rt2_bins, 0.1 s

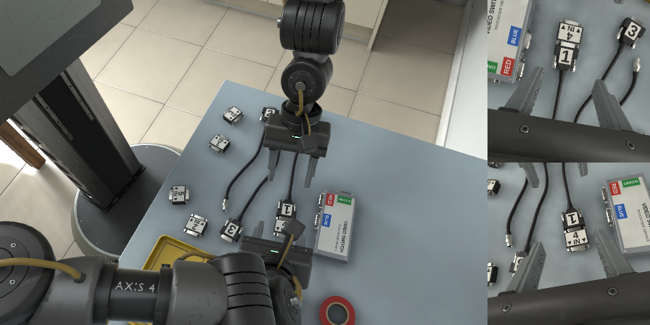R 609 -36 85, -26 69 -67, 93 36 0, 60. L 569 71 85, 14 -39 -91, -94 -35 0, 60. Camera 689 -240 725, -29 40 -87, 84 54 -3

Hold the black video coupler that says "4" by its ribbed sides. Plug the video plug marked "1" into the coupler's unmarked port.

0 128 126 131 128 128 128 116 127 130 131 128 127 128 116
